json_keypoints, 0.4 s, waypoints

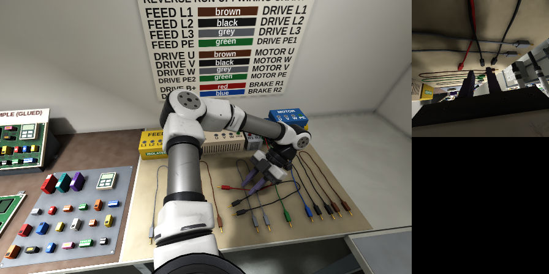R 567 -184 59, -28 62 -73, -91 -42 -1, 26. Base. Head -6 43. Camera 252 -8 608, 72 -7 -69, -10 -100 0
{"arm": {"points": [600.9, -258.8, 146.8, 588.4, -174.6, 59.1, 546.4, -194.0, 58.7]}, "base": [0.0, 0.0, 0.000], "head": [-0.099, 0.759]}

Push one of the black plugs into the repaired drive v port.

{"arm": {"points": [596.4, -262.0, 140.2, 583.5, -175.7, 54.7, 541.2, -194.4, 54.7]}, "base": [-0.2, 0.0, 0.000]}
